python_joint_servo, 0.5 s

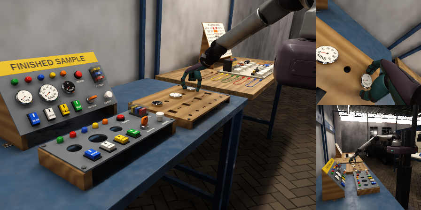R joints 66 87 46 60 -32 21 -40, 594 -387 17, 0 0 -100, 100 0 0, 56, tips 15 11 124, 24 82 125, 6 82 125, -10 41 66, -21 40 59. Torso joints 866. Base. Camera 58 682 335, 53 -78 -33, -82 -57 4
arm.servo_j([1.147, 1.516, 0.797, 1.044, -0.566, 0.366, -0.703])
arm.gripper.move(0.056)
arm.move_thumb(0.015, 0.011, 0.124)
arm.move_index(0.024, 0.082, 0.125)
arm.move_middle(0.006, 0.082, 0.125)
arm.move_ring(-0.010, 0.041, 0.066)
arm.move_little(-0.021, 0.040, 0.059)
torso.move(0.866)
base.move(0.000, 0.000, 0.000)

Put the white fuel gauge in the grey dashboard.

arm.servo_j([1.148, 1.515, 0.797, 1.045, -0.566, 0.366, -0.702])
arm.gripper.move(0.043)
arm.move_thumb(0.015, 0.018, 0.124)
arm.move_index(0.024, 0.074, 0.125)
arm.move_middle(0.006, 0.075, 0.125)
arm.move_little(-0.021, 0.039, 0.059)
